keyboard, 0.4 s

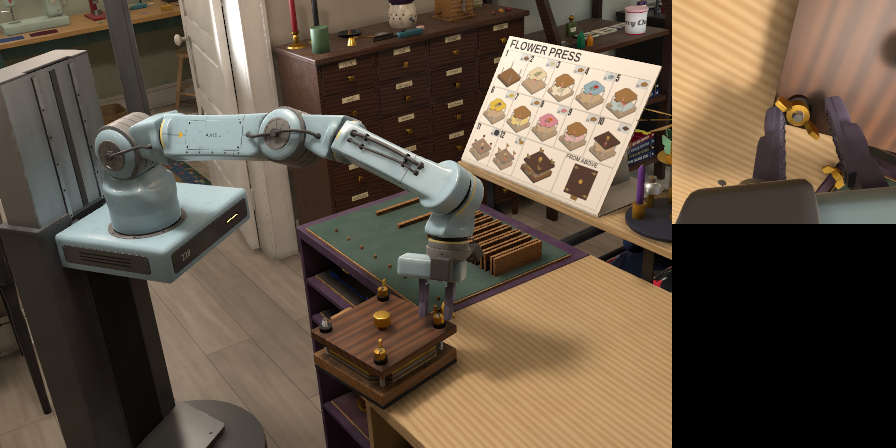R 107 687 1098, -13 95 -28, -92 -1 39, 30. Base. Camera 788, -4 42 90, 100 10 0

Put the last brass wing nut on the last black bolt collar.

> d3 r21 w2 i1 q4 j1 z23
